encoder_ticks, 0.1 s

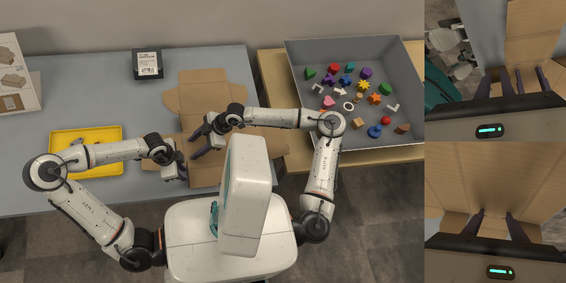R joints 103 27 -107 101 -68 49 155, 440 38 19, 0 51 -86, -100 0 0, 63. L joints 140 40 -132 131 -55 46 157, 324 87 61, 1 -34 -94, 100 0 1, 24. Torso joints 199. Base. Camera -154 149 1250, 44 -14 -89, -15 -99 8
3225,2356,830,3202,1277,2601,3816,63,3644,2501,552,3542,1422,2570,3829,24,199,0,0,2048

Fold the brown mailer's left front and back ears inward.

3218,2350,820,3203,1266,2597,3816,64,3617,2441,569,3525,1421,2533,3863,24,198,0,0,2048
